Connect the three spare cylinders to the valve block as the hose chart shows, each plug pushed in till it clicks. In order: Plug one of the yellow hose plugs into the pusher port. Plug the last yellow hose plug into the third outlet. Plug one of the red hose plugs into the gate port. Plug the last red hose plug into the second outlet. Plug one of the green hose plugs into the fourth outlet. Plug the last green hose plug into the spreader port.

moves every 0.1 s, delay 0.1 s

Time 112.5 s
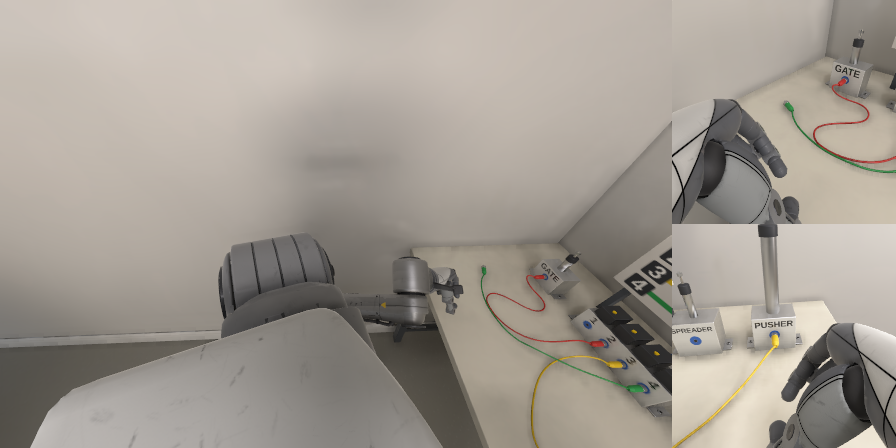C541 R628643207520582554594500466011t517532622i518570624m507547580r489544572e533637129 L582643335550582471450499414010t517468622i518430624m507453580r489456571e465637333 E570541

B506516572
B506516568
B506515564
B505513559
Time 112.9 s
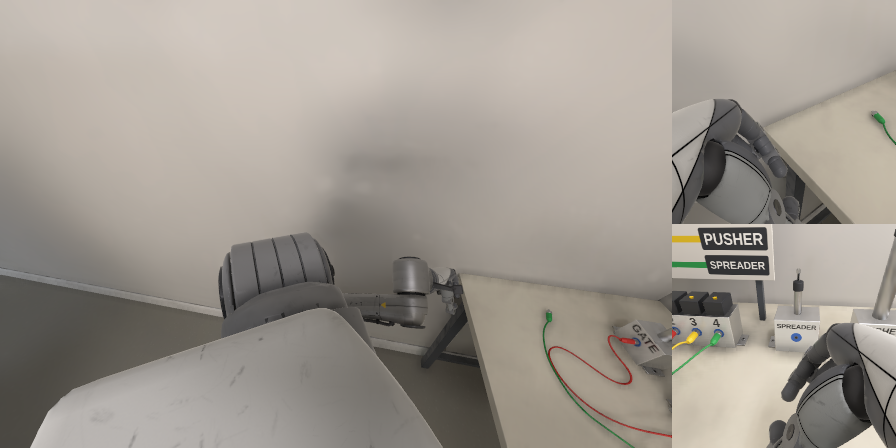C541 R628643207520582554594500466011t517532622i518570624m507547580r489544572e533637130 L582643335550582471450500414010t517468622i518430624m507453580r489456571e465637333 E570541

B504512553
B504510546
B504509539
B503507533
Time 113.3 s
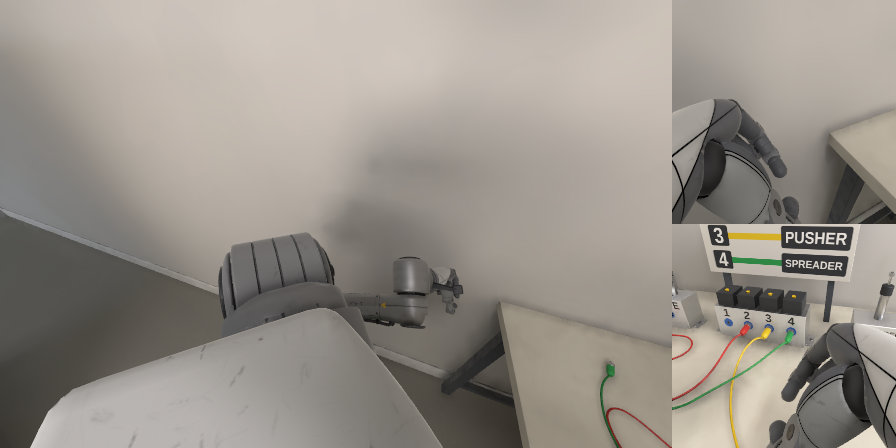C541 R628643207520582554594500466011t517532622i518570624m507547580r489544572e536637131 L582643335550582471450499414010t517468622i518430624m507453580r489456571e463637333 E570541

B502506526
B502504519
B501502511
hold
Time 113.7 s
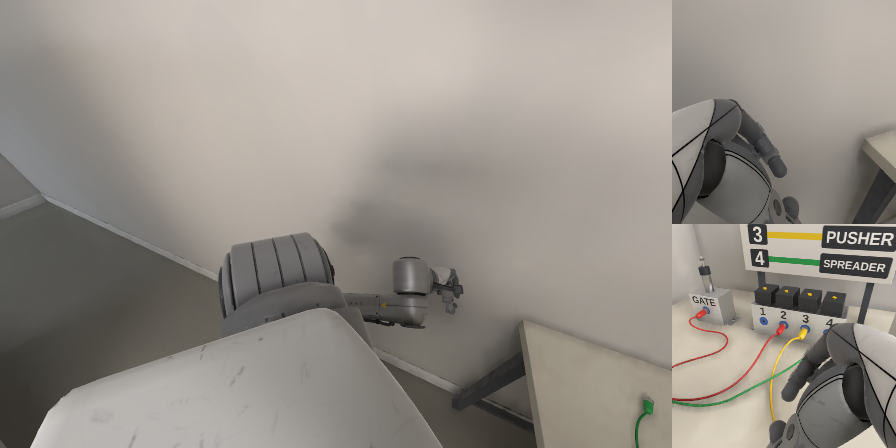C541 R628643207520582554594500466011t517532622i518570624m507547580r489544572e536637132 L582643335550582471450500414010t517468622i518430624m507453580r489456571e463637333 E570541

hold
hold
hold
hold
E497501
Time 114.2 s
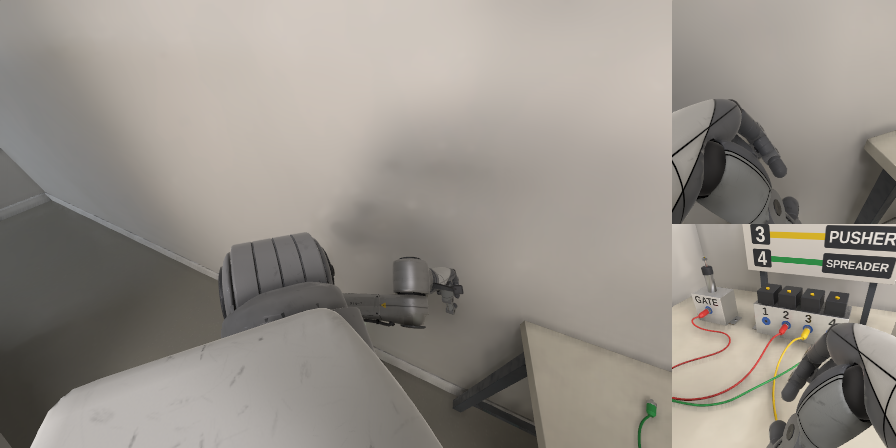C541 R628643207520582554594500466011t517532622i518570624m507547580r489544572e536637132 L582643335550582471450500414010t517468622i518430624m507453580r489456571e463637334 E570541

E484501
E462502
E434504
E406505
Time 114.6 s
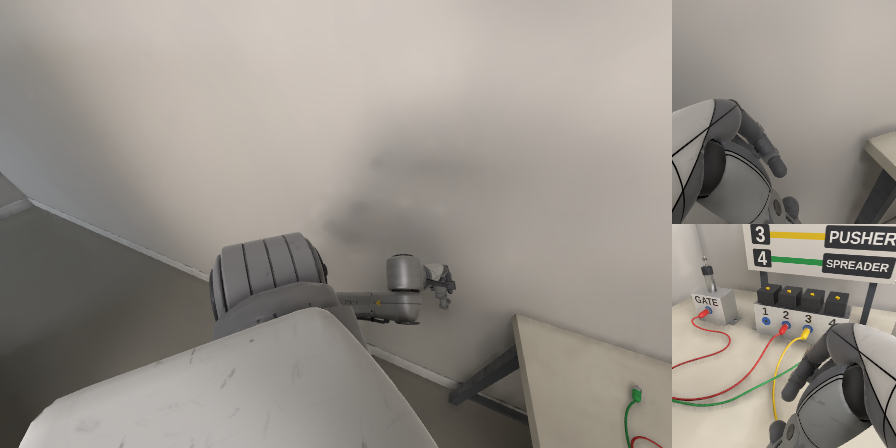C541 R629643212518582554595500469011t517532622i518570624m507547580r489544572e539637133 L578643338551582473453500412010t517468622i518430624m507453580r489456571e459637332 E568541

E381507
E359508
E343509
E333509
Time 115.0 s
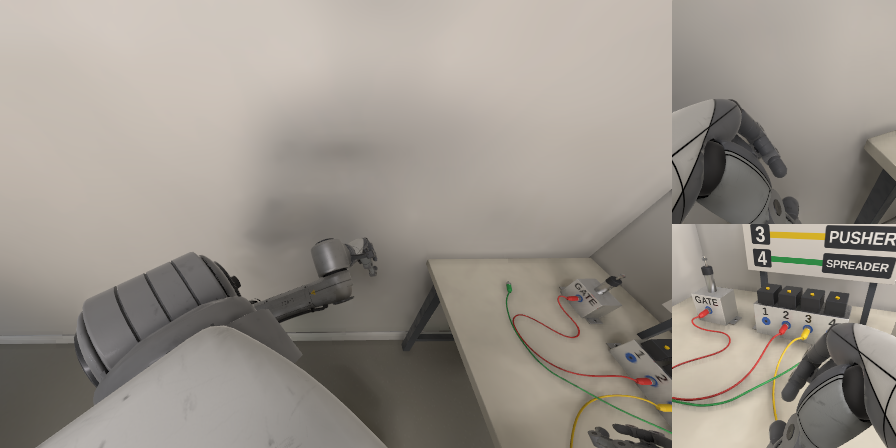C543 R627642266495582557600500509011t517532622i518570624m507547580r489544572e576637158 L530642361557582495492500400010t517468622i518430624m507453580r489456571e423637308 E545543

E330509
E333509
E343509
E358508
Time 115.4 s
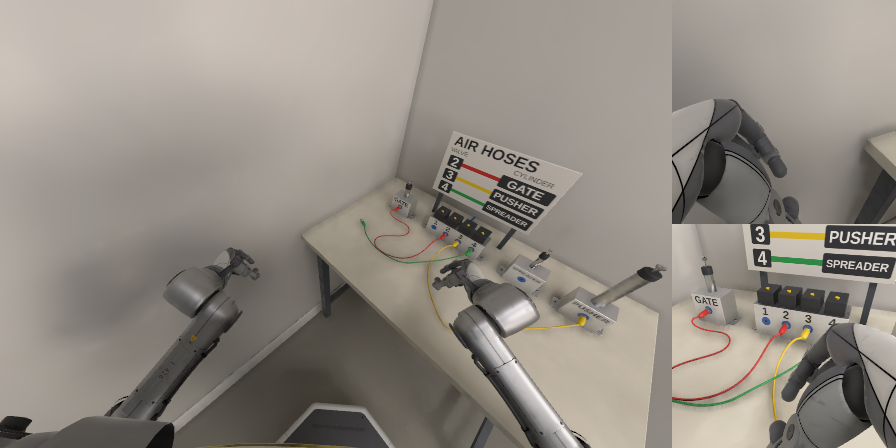C545 R564642349455582535562500579011t517532622i518570624m507547580r489544572e606636237 L427641344543582538567500425010t517468622i518430624m507453580r489456571e392636230 E498545

E379506
E405505
E434503
hold
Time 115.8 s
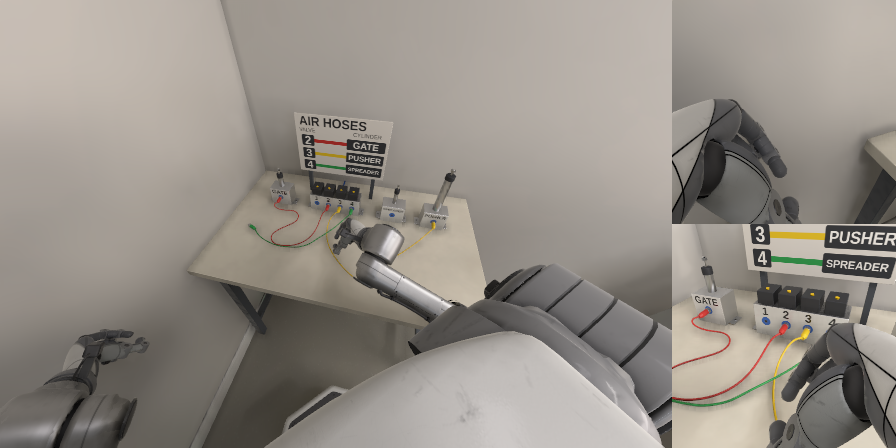C547 R498641366443582509515500599011t517532622i518570624m507547580r489544572e590635290 L382641295519582554595500468010t517468622i518430624m507453580r489456571e407635178 E469547

hold
hold
hold
hold
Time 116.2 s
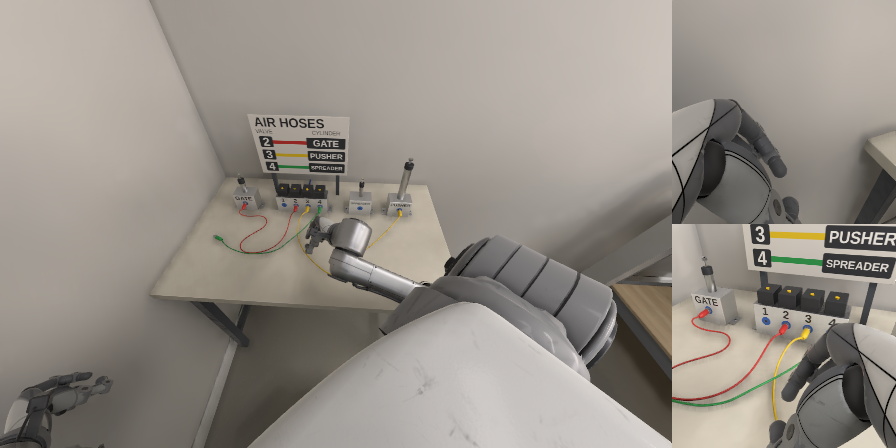C547 R476641364443582499498500600011t517532622i518570624m507547580r489544572e579635305 L373641274509582557599500485010t517468622i518430624m507453580r489456571e418635163 E459547

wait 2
R494500501500501500500t500499500i500501500
R485501503500502500500
R471503507500504500500
R459505510500506500500
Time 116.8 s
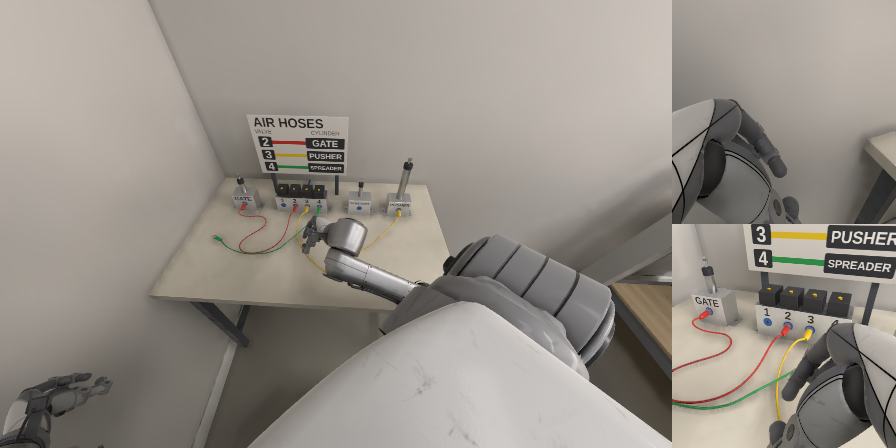C547 R472641365443582499499500600011t517531622i518571624m507547580r489544572e575637306 L373641274509582557599500485010t517468622i518430624m507453580r489456571e418635163 E459547

R453505510500507500500e446511510
R453505510501508501500e447507509
R454505511501509501500
R454505511500509500500
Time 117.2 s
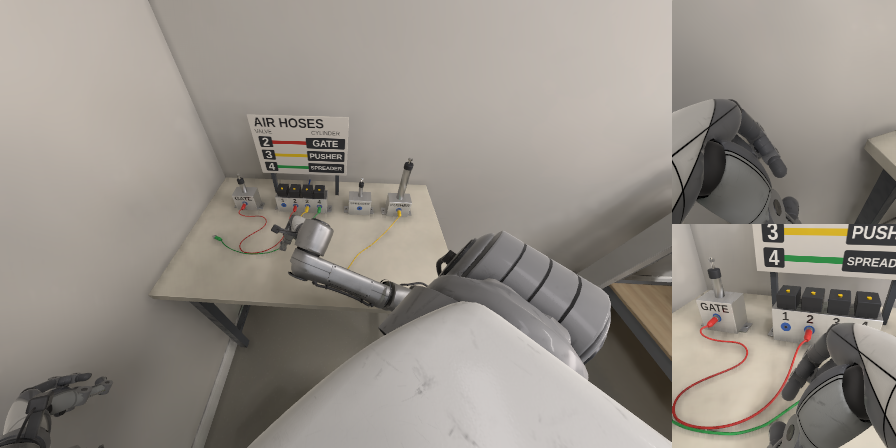C547 R453644370443582505509500600012t516531622i518571624m507547580r489544572e554641310 L373641274509582557599500485010t517468622i518430624m507453580r489456571e419635163 E459547

R454505510500509500500
R454505510501509501500e450495507
R453505510501510501500e457487521
R454506511500510501500e461480531
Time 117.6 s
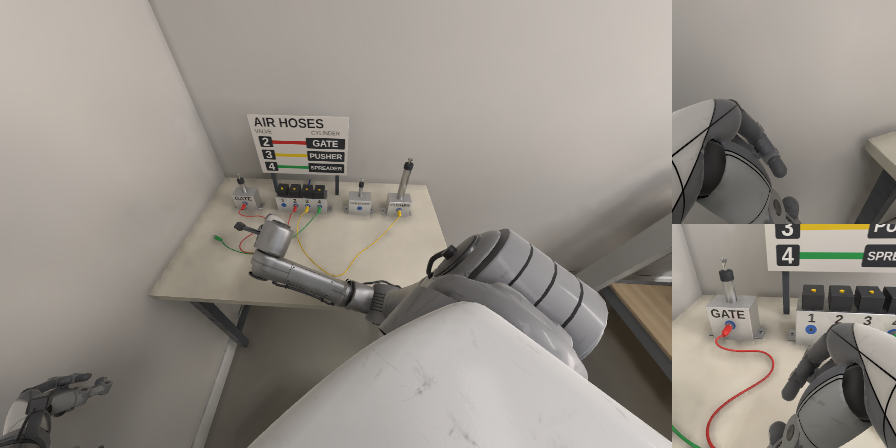C547 R433646375444582513522500597012t516531622i518571624m507547580r489544572e531641312 L374641273509582557599500485010t517468622i518430624m507453580r489456571e419635163 E459547

R455507512500509501500e461477530
R455509511500508500500e460474529
R456512510500508500500e460470528
R459515511500507501500e460472519
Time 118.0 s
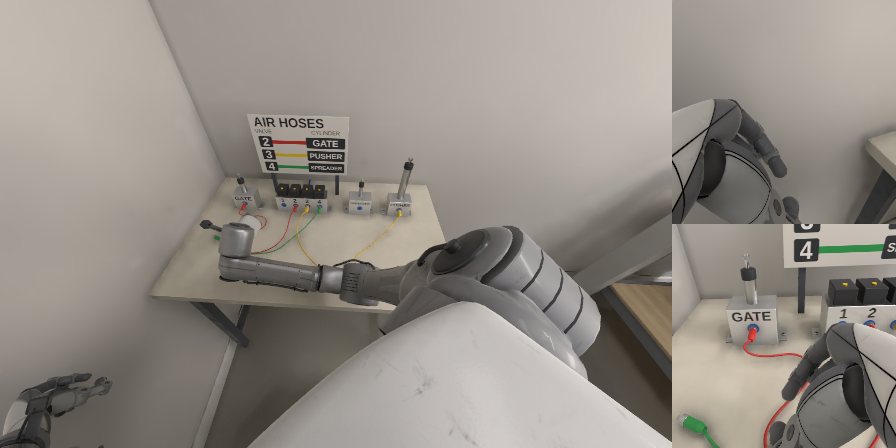C547 R412650380446581521536500593012t516531622i518571624m507547580r489544572e513631325 L374641273509582557599500485010t517468622i518430624m507453580r489456571e419635163 E459547

R467515510500505501500e463479506
R476514507500503500500e470486497
R484510503e479491496
R492506502500501501500
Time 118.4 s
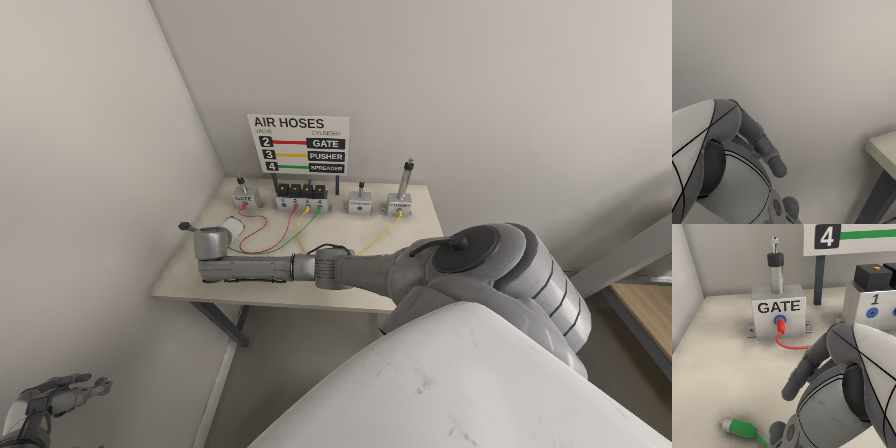C547 R398656384447581526543500590012t516531622i518571624m507547580r489544572e498622328 L374641273509582557599500485010t517468622i518430624m507453580r489456571e419635163 E459547

R498503501
hold
hold
hold
hold
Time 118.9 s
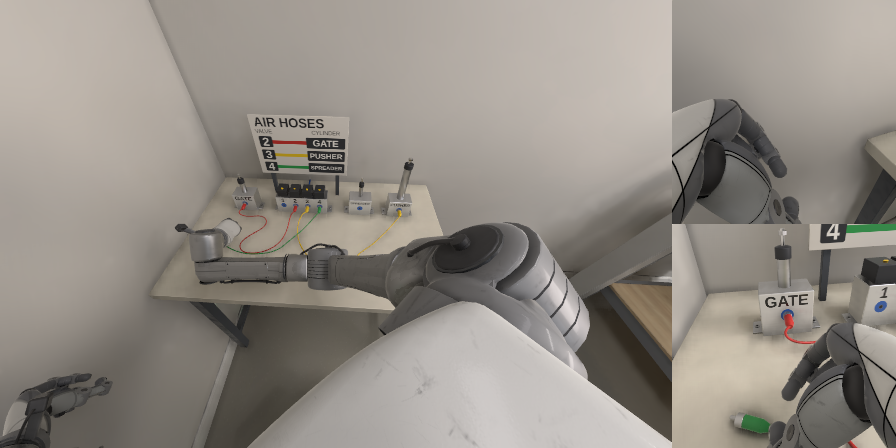C547 R394659385447581526544500590012t516531622i518571624m507547580r489544572e495621328 L374641273509582557599500485010t517468622i518430624m507453580r489456571e419635163 E459547

hold
R502500501
hold
R502499500
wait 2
R498500502
